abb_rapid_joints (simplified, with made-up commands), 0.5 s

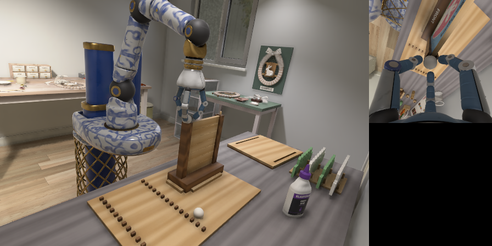R joints -28 11 -32 101 6 70 -6, 464 2 1086, 0 0 -100, 100 1 0, 38, tips 0 -27 147, 24 13 146, -24 14 146. Torso joints 530. Base. Camera 908 -501 1277, -64 71 -31, 71 69 11
MoveAbsJ [-28.0,10.5,-31.7,101.5,6.1,69.8,-5.7], v10, fine, tool0;
g_MoveTo 38.5;
Set_thumb [0.0,-27.3,146.7];
Set_index [23.7,13.3,146.5];
Set_middle [-23.6,13.8,146.2];
Set_torso [530.2];
Set_base [0.0,0.0,0.0];

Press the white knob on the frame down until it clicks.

MoveAbsJ [-27.8,11.0,-31.5,102.7,6.3,68.2,-5.9], v20, fine, tool0;
g_MoveTo 37.6;
Set_thumb [0.0,-25.8,146.8];
Set_index [22.9,12.8,146.4];
Set_middle [-22.8,13.5,146.2];
Set_base [0.1,-0.1,0.0];
